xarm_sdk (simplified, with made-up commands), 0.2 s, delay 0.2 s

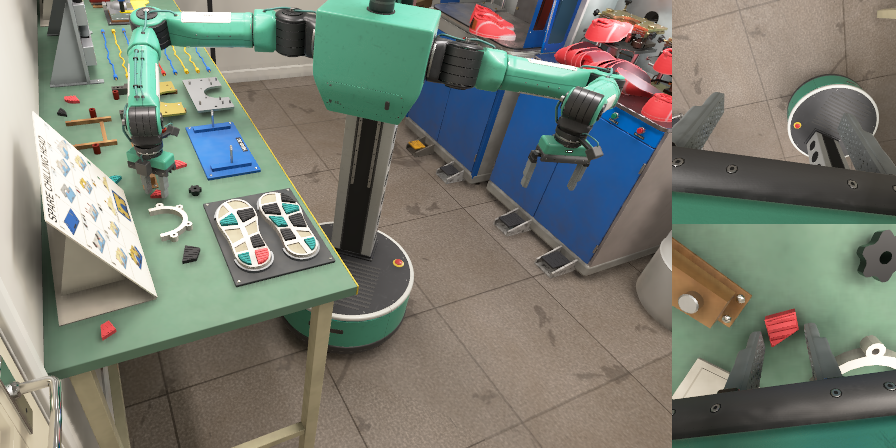R 542 -458 884, -1 0 -100, 2 100 0, 39. L 346 526 1054, 0 0 -100, 29 -96 0, 110. Base. Camera 1475 225 1700, -76 -15 -63, -27 96 9
right.set_servo_cartesian([542.3, -458.4, 883.5, 179.9, -0.3, 178.9])
right.set_gripper_position(301)
left.set_servo_cartesian([345.9, 526.2, 1053.7, -179.9, 0.1, 17.1])
left.set_gripper_position(850)
base.move(0.0, 0.0, 0.0)

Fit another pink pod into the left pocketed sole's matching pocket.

right.set_servo_cartesian([541.9, -457.9, 877.7, 179.9, -0.3, 178.9])
left.set_servo_cartesian([345.5, 526.1, 1053.8, -179.9, 0.1, 17.1])
